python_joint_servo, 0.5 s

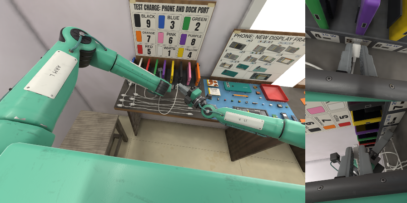R joints 57 47 -94 105 -74 -27 -133, 627 -80 116, 71 71 0, 0 0 -100, 11. L joints 92 10 -129 90 -142 56 -68, 689 24 30, 69 -1 -73, -1 -100 0, 15. Torso joints 650. Base. Camera 126 9 632, 59 8 -81, 14 -99 0
right.servo_j([0.996, 0.818, -1.632, 1.828, -1.298, -0.475, -2.316])
right.gripper.move(0.011)
left.servo_j([1.607, 0.183, -2.245, 1.578, -2.482, 0.971, -1.193])
left.gripper.move(0.015)
torso.move(0.650)
base.move(0.000, 0.000, 0.000)

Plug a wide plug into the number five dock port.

right.servo_j([0.996, 0.813, -1.631, 1.819, -1.304, -0.471, -2.306])
right.gripper.move(0.000)
left.servo_j([1.599, 0.178, -2.246, 1.516, -2.484, 0.938, -1.216])
left.gripper.move(0.000)
